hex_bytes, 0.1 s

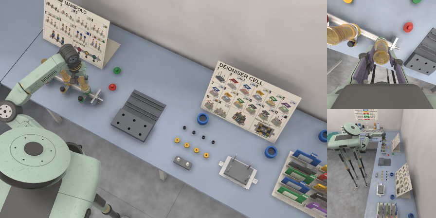R -440 1597 850, 0 100 0, 100 0 -9, 36. Base. Camera 1771, -2 92 40, 100 2 0

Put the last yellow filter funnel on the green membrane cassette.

8007FF81F800800800BE8800800800
